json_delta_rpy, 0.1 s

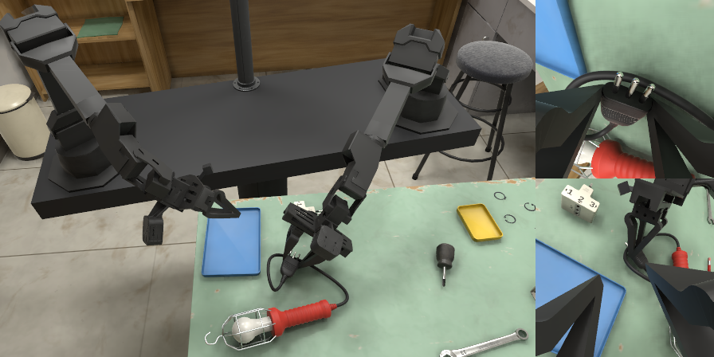R 432 -123 152, 14 72 -68, 76 37 54, 34. L 487 -11 32, 16 -60 -79, 46 75 -48, 33. Camera 933 -122 760, -68 10 -72, 19 98 -4

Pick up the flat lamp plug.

{"right": {"position": {"x": 2.4, "y": 7.9, "z": -6.9}, "rotation": {"roll": -0.1, "pitch": -0.3, "yaw": 0.4}}, "left": {"position": {"x": -4.8, "y": 2.2, "z": 3.1}, "rotation": {"roll": -4.2, "pitch": 3.4, "yaw": -3.7}, "grip": 0.43}}
